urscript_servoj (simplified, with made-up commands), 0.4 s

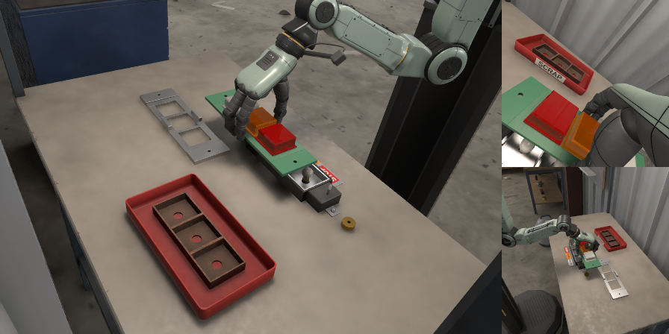R joints 37 -4 119 13 -80 -21, 472 -215 85, 0 0 -100, 97 -25 0, 87, tips 19 4 149, 31 109 150, 8 110 150, -13 52 67. Torso joints 761. Base. Camera 1071 214 597, -61 -44 -65, -65 75 10
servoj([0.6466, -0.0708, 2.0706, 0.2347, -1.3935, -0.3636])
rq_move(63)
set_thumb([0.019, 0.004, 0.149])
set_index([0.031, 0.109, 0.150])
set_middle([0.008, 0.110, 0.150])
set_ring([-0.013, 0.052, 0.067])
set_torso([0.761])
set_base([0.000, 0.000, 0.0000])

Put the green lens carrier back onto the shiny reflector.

servoj([0.4805, -0.2043, 2.1799, 0.1433, -1.3455, -0.2156])
rq_move(96)
set_thumb([0.020, 0.024, 0.149])
set_index([0.030, 0.099, 0.151])
set_middle([0.008, 0.101, 0.149])
set_base([0.000, 0.000, 0.0002])
